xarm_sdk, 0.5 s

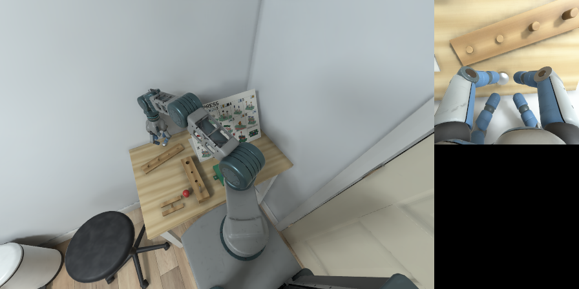R 702 128 64, 0 5 -100, 76 65 3, 43, tips 0 -31 158, 30 0 158, 0 31 158, -31 0 158. Base. Head -28 52. Camera 6 128 793, 54 -29 -79, -47 -88 0
arm.set_servo_cartesian([701.7, 128.3, 63.6, 178.0, -2.0, 130.9])
arm.set_gripper_position(225)
arm.move_thumb(0.0, -30.7, 157.7)
arm.move_index(30.2, 0.0, 157.6)
arm.move_middle(0.0, 30.8, 157.8)
arm.move_ring(-30.8, 0.0, 157.6)
base.move(0.0, 0.0, 0.0)
head.move(-28.0, 51.9)

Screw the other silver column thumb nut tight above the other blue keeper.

arm.set_servo_cartesian([705.6, 120.8, 47.0, 180.0, -0.2, 133.8])
arm.set_gripper_position(226)
arm.move_thumb(0.0, -30.8, 157.6)
arm.move_index(30.3, 0.0, 157.5)
arm.move_middle(0.0, 30.9, 157.8)
arm.move_ring(-30.7, 0.0, 157.9)
base.move(-0.1, 0.0, 0.0)
head.move(-27.8, 51.9)
